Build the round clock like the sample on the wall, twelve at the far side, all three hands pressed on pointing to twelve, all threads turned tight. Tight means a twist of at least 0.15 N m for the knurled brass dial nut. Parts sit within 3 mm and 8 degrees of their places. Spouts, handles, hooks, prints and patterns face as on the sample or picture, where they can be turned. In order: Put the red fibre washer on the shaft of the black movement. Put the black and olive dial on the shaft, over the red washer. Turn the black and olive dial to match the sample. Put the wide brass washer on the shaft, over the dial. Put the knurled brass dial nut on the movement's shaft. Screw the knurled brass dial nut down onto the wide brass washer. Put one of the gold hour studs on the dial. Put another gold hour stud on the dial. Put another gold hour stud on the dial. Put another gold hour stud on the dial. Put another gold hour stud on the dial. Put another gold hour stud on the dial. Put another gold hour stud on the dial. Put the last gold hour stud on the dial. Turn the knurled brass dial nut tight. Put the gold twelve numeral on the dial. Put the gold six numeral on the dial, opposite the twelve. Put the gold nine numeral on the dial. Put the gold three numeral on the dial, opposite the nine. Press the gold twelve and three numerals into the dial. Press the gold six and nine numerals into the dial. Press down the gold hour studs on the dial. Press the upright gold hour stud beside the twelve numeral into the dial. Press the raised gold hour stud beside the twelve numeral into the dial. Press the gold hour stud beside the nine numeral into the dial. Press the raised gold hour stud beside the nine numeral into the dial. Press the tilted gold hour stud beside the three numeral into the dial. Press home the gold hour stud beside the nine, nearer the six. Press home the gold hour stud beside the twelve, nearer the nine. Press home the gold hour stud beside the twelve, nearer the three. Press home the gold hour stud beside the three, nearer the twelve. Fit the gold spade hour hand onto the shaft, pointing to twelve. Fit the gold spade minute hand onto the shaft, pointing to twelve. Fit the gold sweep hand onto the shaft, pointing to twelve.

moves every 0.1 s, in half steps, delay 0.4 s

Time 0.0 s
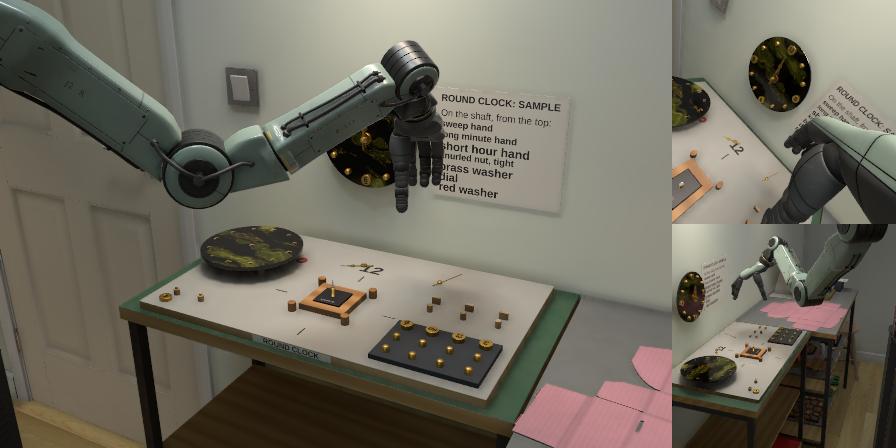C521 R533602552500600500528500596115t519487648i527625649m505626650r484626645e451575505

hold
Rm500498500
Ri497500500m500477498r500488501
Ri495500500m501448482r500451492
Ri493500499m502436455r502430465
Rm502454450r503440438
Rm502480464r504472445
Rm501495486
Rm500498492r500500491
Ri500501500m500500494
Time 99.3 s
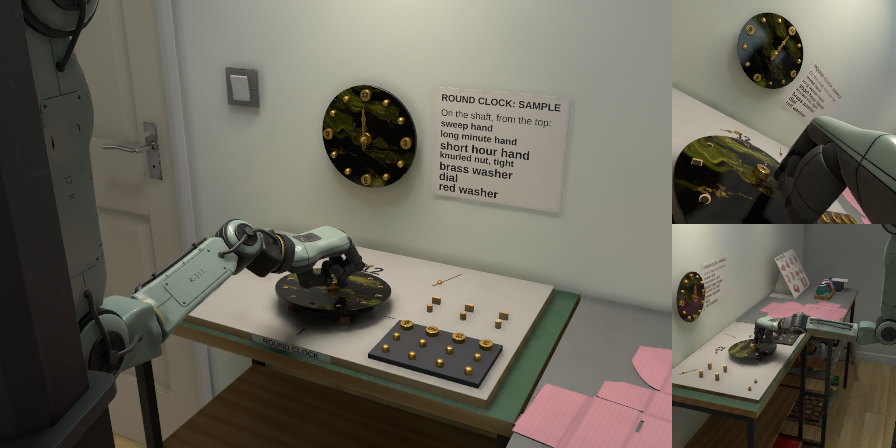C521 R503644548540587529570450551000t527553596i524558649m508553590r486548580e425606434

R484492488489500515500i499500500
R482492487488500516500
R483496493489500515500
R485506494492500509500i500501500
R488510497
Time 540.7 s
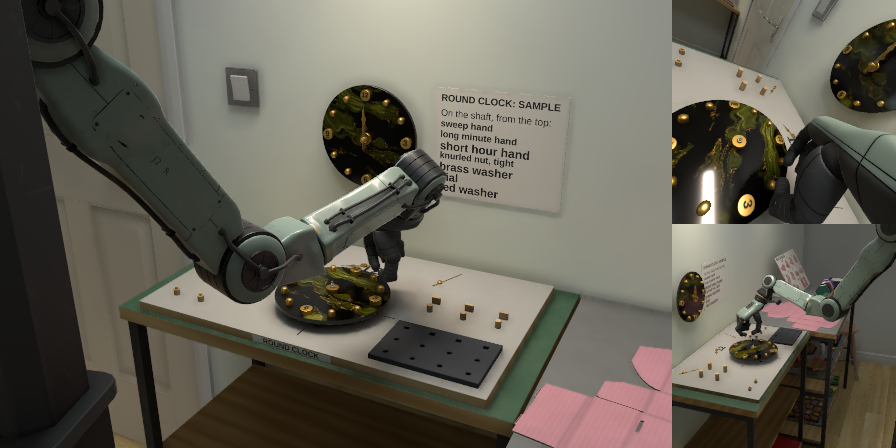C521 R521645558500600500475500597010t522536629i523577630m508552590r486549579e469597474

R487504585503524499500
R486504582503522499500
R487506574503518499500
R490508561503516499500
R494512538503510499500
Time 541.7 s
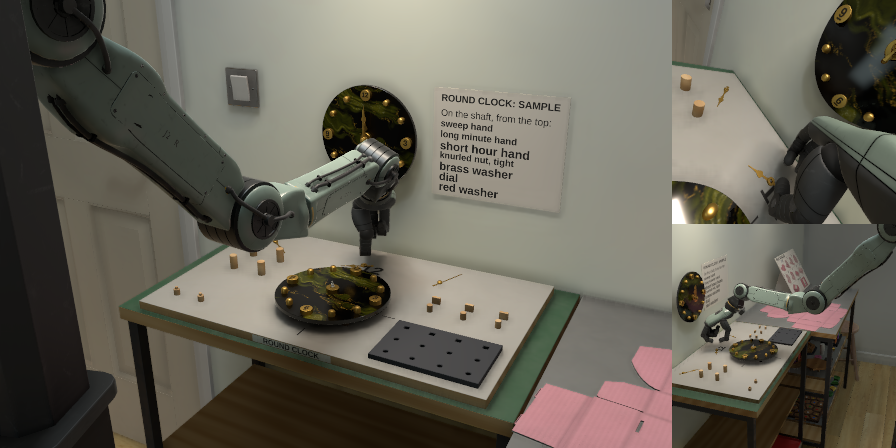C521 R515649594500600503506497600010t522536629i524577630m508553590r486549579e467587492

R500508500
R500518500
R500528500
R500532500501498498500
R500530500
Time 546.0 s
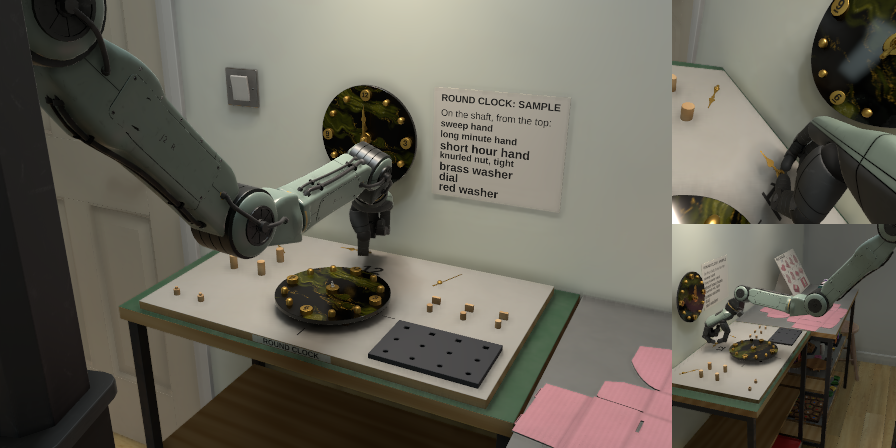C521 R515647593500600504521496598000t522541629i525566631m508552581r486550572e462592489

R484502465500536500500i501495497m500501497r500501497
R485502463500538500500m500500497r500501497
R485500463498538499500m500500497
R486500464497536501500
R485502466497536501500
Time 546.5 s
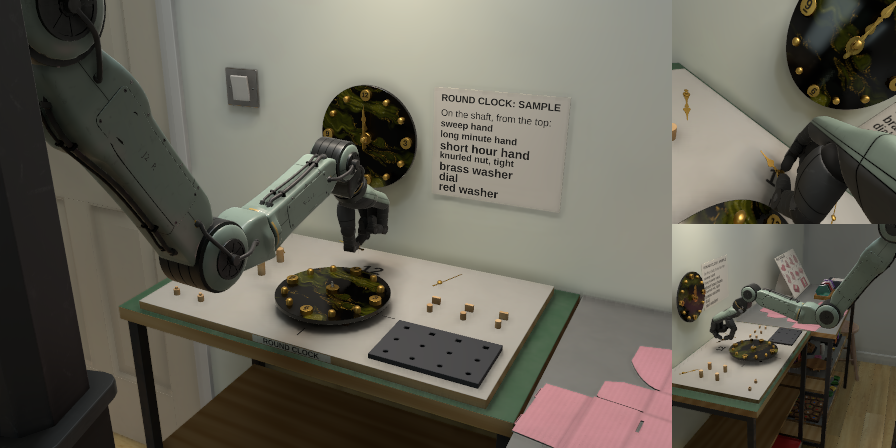C521 R511644583502600503554496584000t522541629i525567631m508553580r486551571e452600480

R487502467498536499500
R486500469500536500500
R486500469497538501500
R487500471497538501500
R488502472498536499500
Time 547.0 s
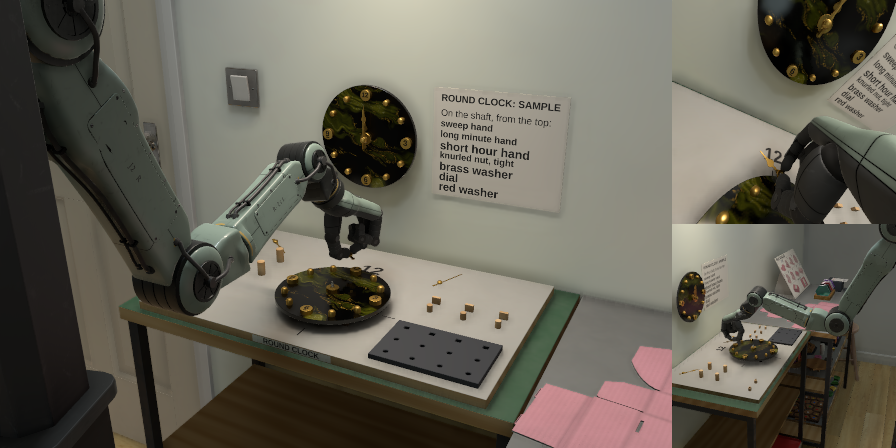C521 R507644573503600503580496560000t522541629i525566631m508554576r486551568e445604474

R487502471498536499500
R488500470499536502500
R488500470499536502500
R488502470497538501500
R487502471497538501500
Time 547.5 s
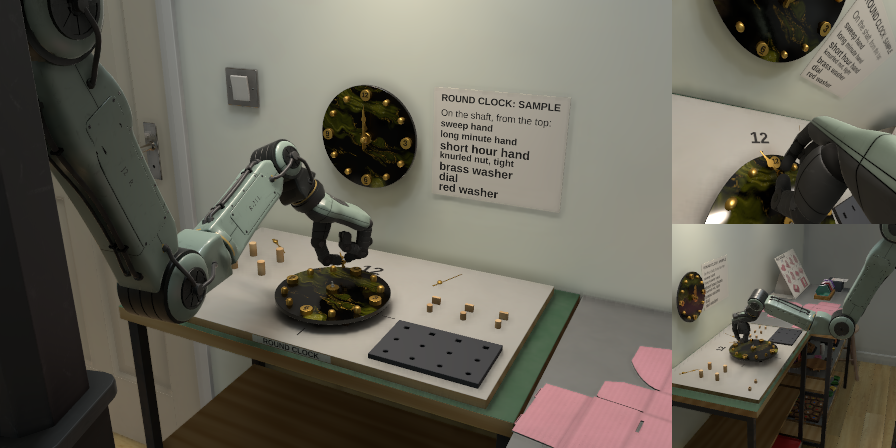C521 R504644565504600502596496529000t522541629i525566631m508554576r486551568e441606473

R488500472498536499500
R489500475498532499500
R492500479499526502500
R495500485499518502500t501505498i501496498r500500499
R496500491499512502500t501504498r500500499
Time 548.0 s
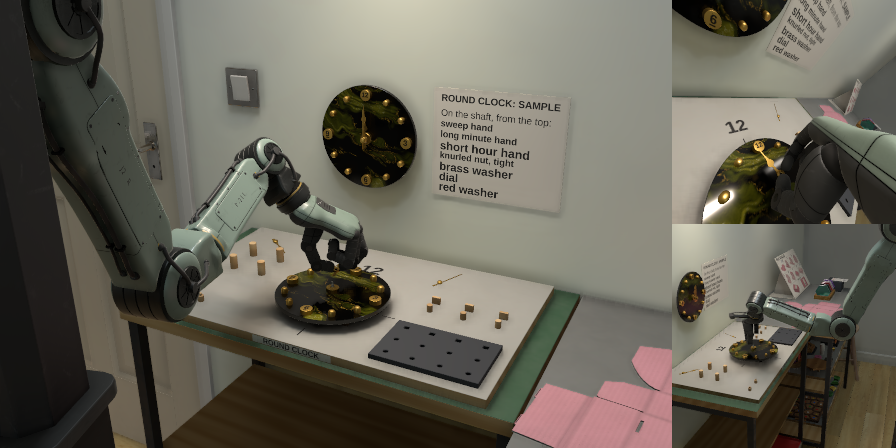C521 R500644557504600500600497493000t522541629i525566631m508554576r486551568e440605475

Rt501503499i500498499m500500502r500499502
Rm500500504r500499503
R500500500498500499500m500499504r500499504
Rt500503498m500499503
hold
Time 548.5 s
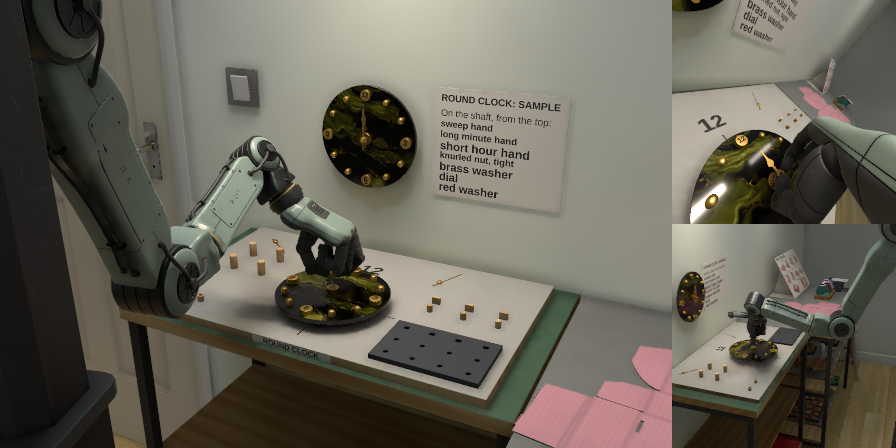C521 R499644552503600500597497474000t523541629i525566631m508554576r486551567e439605476

hold
R500506500
R498512499
R498514499
R500512500
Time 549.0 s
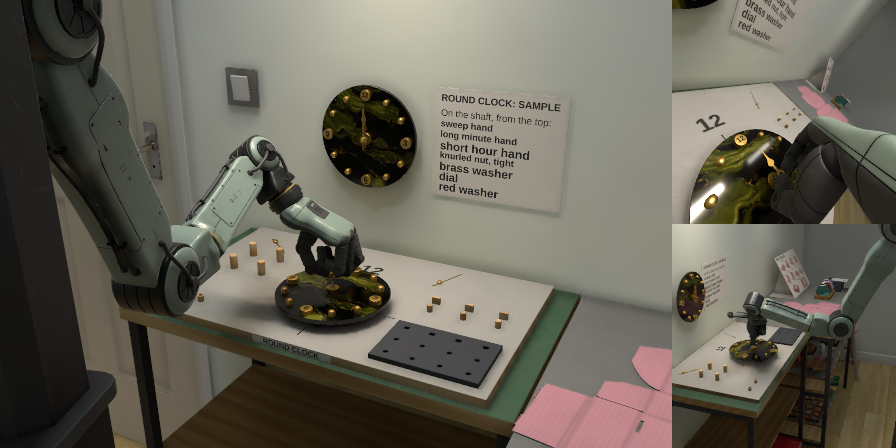C521 R499644552504600499597496474000t522541629i525567631m508552581r486550572e439605476

R500508500
R500510500
R500512500i500497499m500500501r500500501
R500512500i501496499
R498514499t501504499i501496498m500501499r500500499
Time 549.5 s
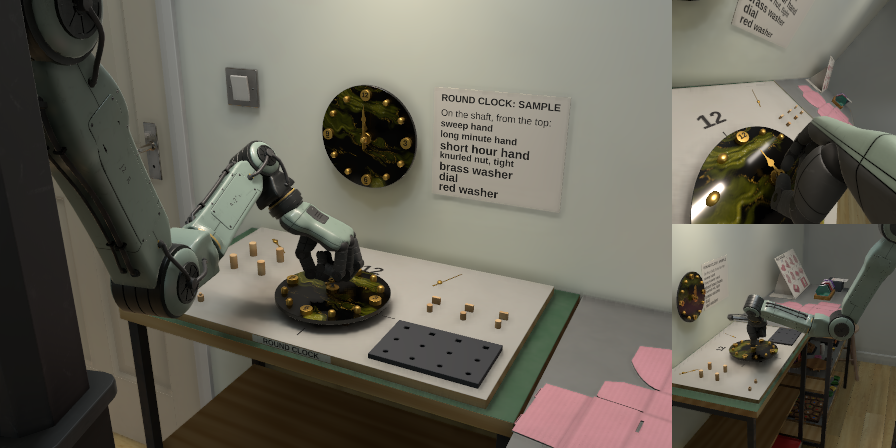C521 R498647552504600499597496474000t522541629i525567631m508552581r486550572e439605476

Ri501496498m500501497r500500498
Rt501505498i501496498r500501497
Rm500500497r500501497
Rm500501497
Ri500495498r500501498
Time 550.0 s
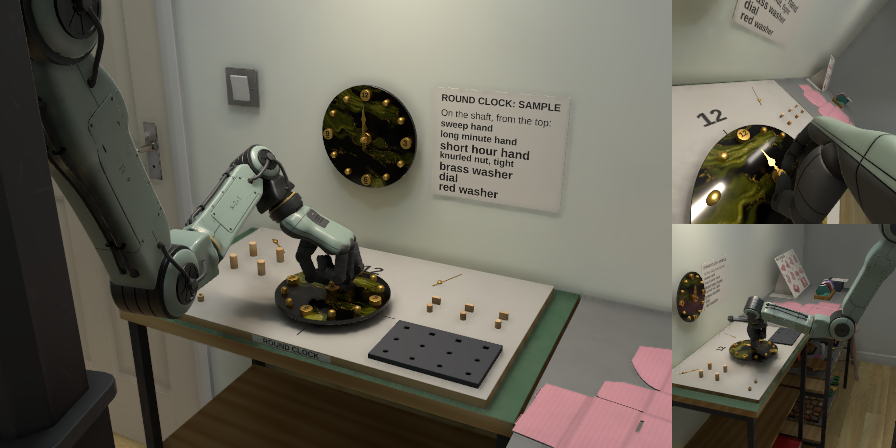C521 R499649552504600499597496474000t522541628i525566630m508553581r486550572e439605475

R499502502
hold
R499504502
R499506502
R497506501
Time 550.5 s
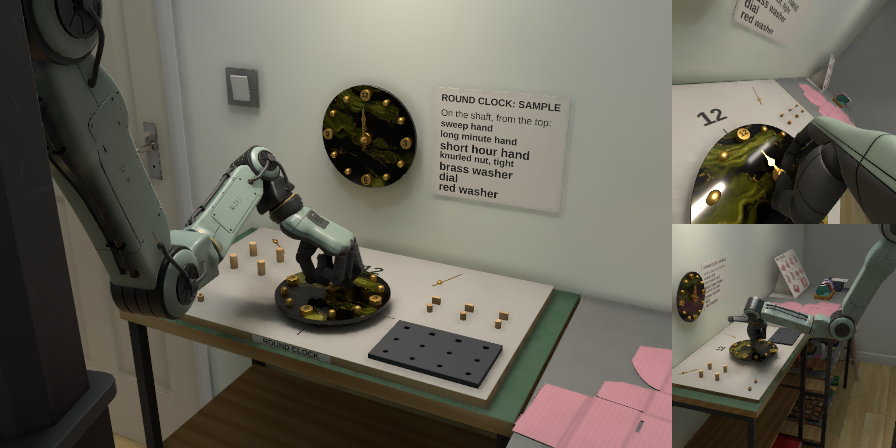C521 R498649552504600499597496474000t522542629i525567631m508554576r486552568e439605475

R497506501
hold
hold
R499502502500488500500
R502500501500476500500
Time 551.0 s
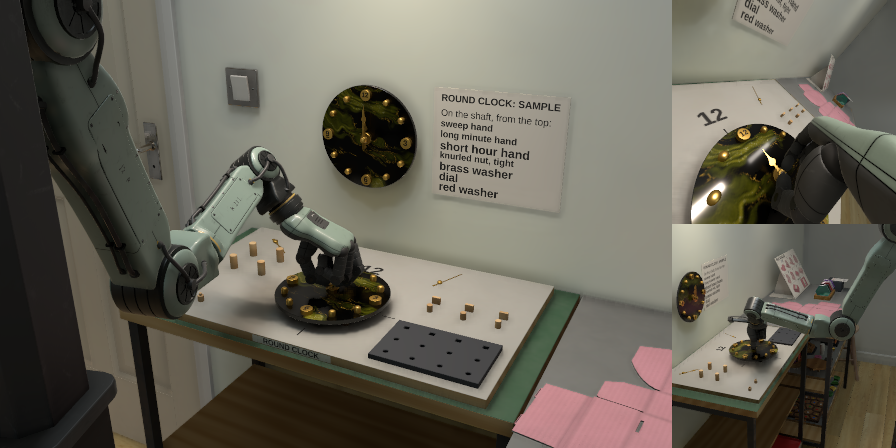C521 R498649552504600499597496474000t522542628i525567631m508554576r486552568e439605475

R502500501500482500500
hold
R499502502
R499504502
hold
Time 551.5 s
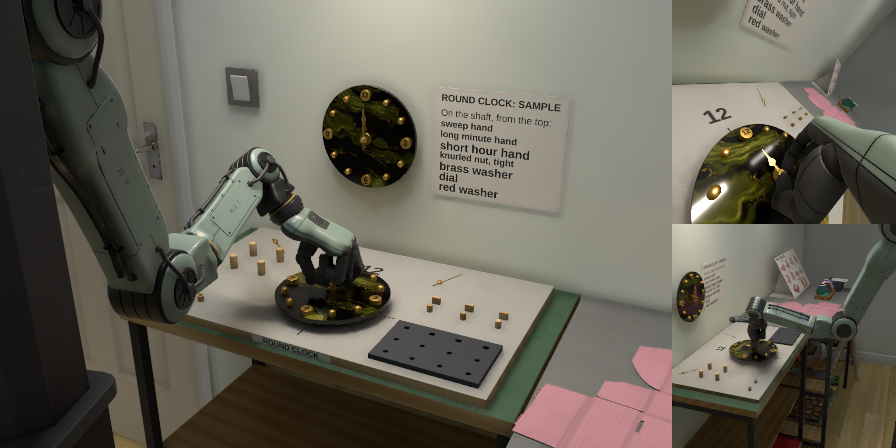C521 R499649552503600500599497484000t522542629i525567631m508554576r486552568e439606472

hold
Rt501506498i501493497
R499506502t501507497i501492496
R499508502
R500510500
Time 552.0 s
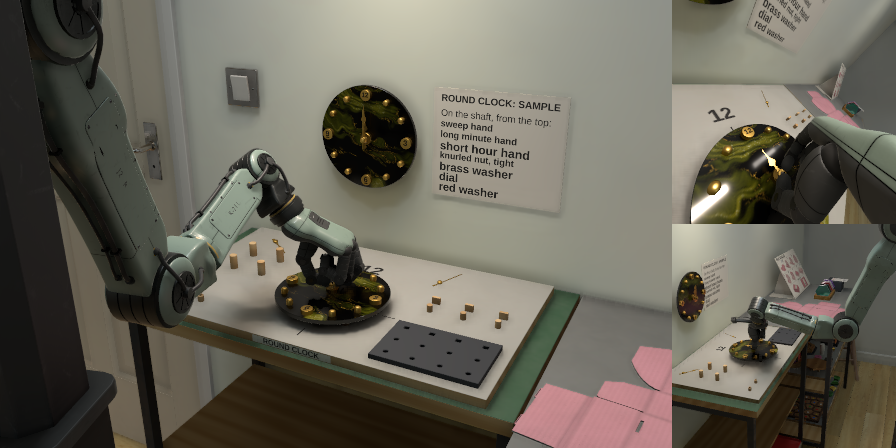C521 R499649552504600500599496485000t522542629i525567631m508554576r486552568e438606472

hold
hold
R497510501t502509497i502491496
R497512501t502510496i502490495
hold
